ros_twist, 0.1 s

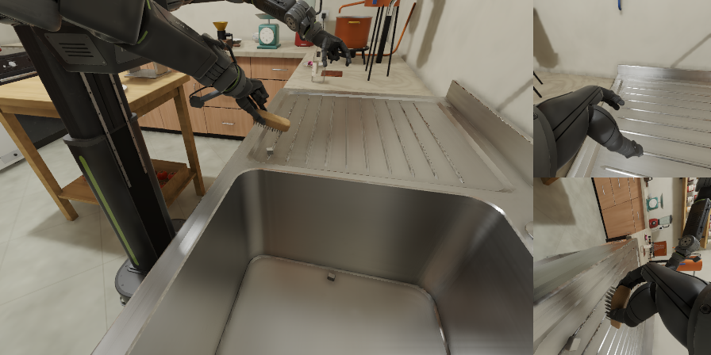R 427 -20 959, 55 11 -83, -18 98 2, 28, tips 10 17 104, 20 57 105, 6 59 105, -9 36 47, -18 35 43. L 589 331 1023, 32 -56 -77, -87 -50 0, 71, tips 13 2 104, 20 -81 105, 6 -80 106, -8 -34 55, -18 -33 50. Camera 592 -592 1203, -21 78 -58, 97 25 -2

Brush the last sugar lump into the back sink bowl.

right_twist: {linear: {x: 0.000, y: 0.008, z: -0.002}, angular: {x: 0.00, y: 0.00, z: 0.00}}
right_gripper: {position: 0.013}
right_thumb: {thumb_x: 0.000, thumb_y: 0.000, thumb_z: 0.000}
right_index: {index_x: 0.000, index_y: 0.000, index_z: 0.000}
right_middle: {middle_x: 0.000, middle_y: 0.000, middle_z: 0.000}
right_ring: {ring_x: 0.000, ring_y: 0.000, ring_z: 0.000}
right_little: {little_x: 0.000, little_y: 0.000, little_z: 0.000}
left_twist: {linear: {x: 0.000, y: 0.000, z: 0.000}, angular: {x: 0.00, y: 0.00, z: 0.00}}
left_gripper: {position: 0.071}
left_thumb: {thumb_x: 0.000, thumb_y: 0.000, thumb_z: 0.000}
left_index: {index_x: 0.000, index_y: 0.000, index_z: 0.000}
left_middle: {middle_x: 0.000, middle_y: 0.000, middle_z: 0.000}
left_ring: {ring_x: 0.000, ring_y: 0.000, ring_z: 0.000}
left_little: {little_x: 0.000, little_y: 0.000, little_z: 0.000}
